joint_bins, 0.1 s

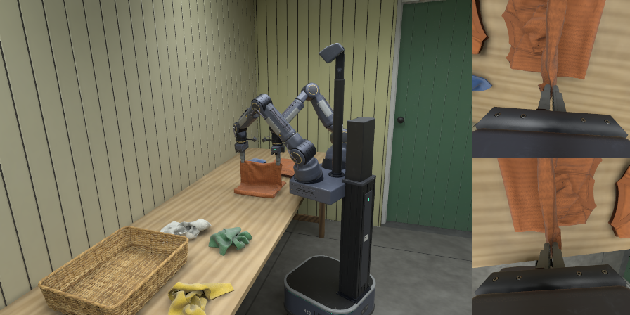R joints -45 46 11 102 -28 56 53, 310 102 990, 3 -7 -100, 37 -93 8, 5. L joints -3 38 1 88 -21 56 -143, 527 190 989, 3 -7 -100, -37 93 -8, 4. Torso joints 571. Base. Camera -954 1662 1612, 70 -66 -28, -70 -71 -5

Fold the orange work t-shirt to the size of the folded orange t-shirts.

126 129 127 127 127 129 130 7 129 127 128 128 128 128 127 4 128 128 128 128
